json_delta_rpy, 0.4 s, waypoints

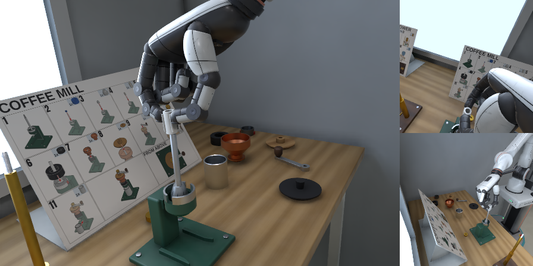R 567 263 1016, -2 38 -93, 100 6 0, 3, tips 25 48 155, 26 81 157, 9 63 92, -14 60 82, -31 59 74. Base. Camera 230 577 1168, 62 -70 -35, -77 -64 -8

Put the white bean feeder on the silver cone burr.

{"arm": {"position": {"x": 0.7, "y": 0.2, "z": -9.5}, "rotation": {"roll": 0.0, "pitch": 0.0, "yaw": -0.1}, "grip": 0.00, "thumb": {"thumb_x": 0.1, "thumb_y": 3.4, "thumb_z": -1.2}, "index": {"index_x": 0.2, "index_y": -3.5, "index_z": -1.6}, "middle": {"middle_x": 0.0, "middle_y": 0.0, "middle_z": 0.2}, "ring": {"ring_x": -0.1, "ring_y": 0.2, "ring_z": -0.7}, "little": {"little_x": 0.5, "little_y": -0.1, "little_z": 0.1}}, "base": {"forward": 1.0, "left": 0.0, "turn_left": 0.0}}
